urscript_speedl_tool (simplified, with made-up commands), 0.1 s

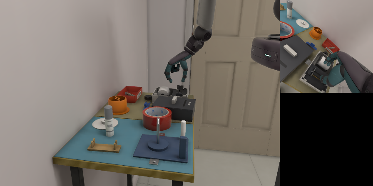R 168 276 1010, 3 100 0, -98 3 17, 41, tips 15 18 125, 24 74 126, 6 74 126, -10 41 61, -21 39 56. Camera 387, -1 32 95, 100 2 0

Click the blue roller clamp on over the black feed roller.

speedl(in_tool([0.143, 0.177, -0.018, 0.24, 0.06, 0.04]), a=5)
rq_move(148)
set_thumb([0.000, 0.000, 0.000])
set_index([0.000, 0.000, 0.000])
set_middle([0.000, 0.000, 0.000])
set_ring([0.000, 0.008, 0.016])
set_little([-0.004, 0.002, 0.017])
